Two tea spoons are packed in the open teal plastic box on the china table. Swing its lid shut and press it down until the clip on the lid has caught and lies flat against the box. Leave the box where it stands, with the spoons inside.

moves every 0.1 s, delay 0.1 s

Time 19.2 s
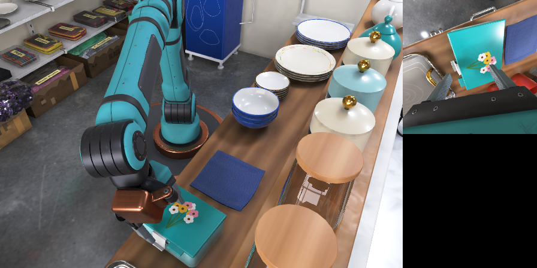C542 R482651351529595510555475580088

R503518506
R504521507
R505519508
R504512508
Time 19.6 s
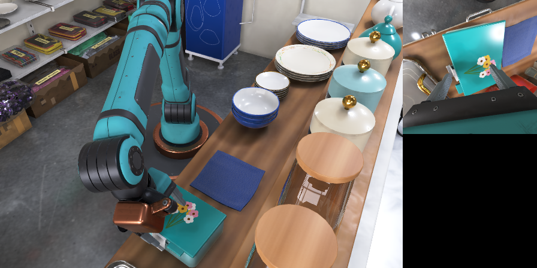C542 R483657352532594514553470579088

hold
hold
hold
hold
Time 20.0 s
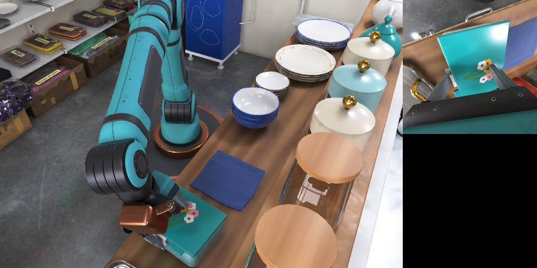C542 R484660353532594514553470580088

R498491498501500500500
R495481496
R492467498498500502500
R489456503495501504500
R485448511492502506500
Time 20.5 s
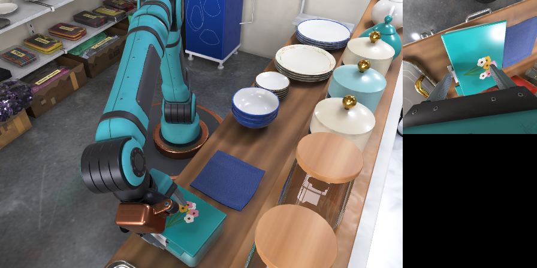C542 R483654352531594514553471580088

R479445518490502507522
R472449524489502508500
R468455529489502507500
R469466528491502506500
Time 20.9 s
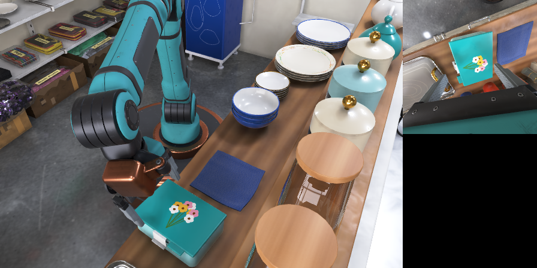C542 R476637358523597503557484581110

R474477523494502505500
R484488514
hold
R497498503499500501500
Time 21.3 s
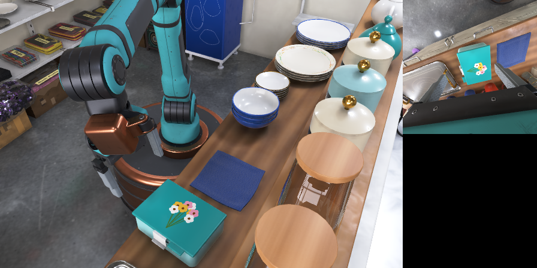C542 R468629365518598496559493580110

hold
hold
R500498502
hold
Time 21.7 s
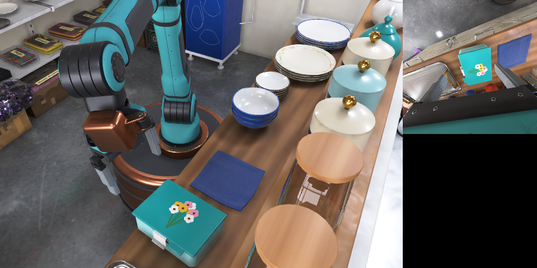C542 R468629365518598495559493581110

hold
hold
hold
hold
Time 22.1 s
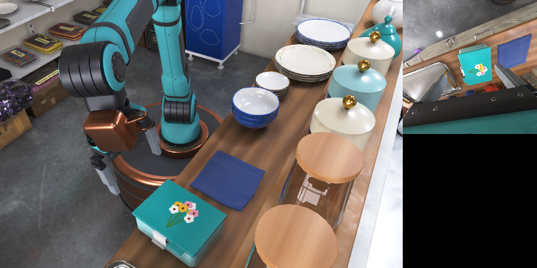C542 R468629365518598495559494581110

hold
hold
hold
hold
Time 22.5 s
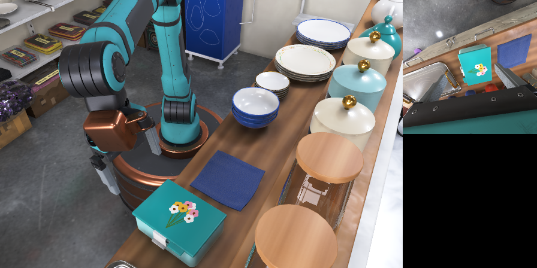C542 R468629365518598495559494581110

done
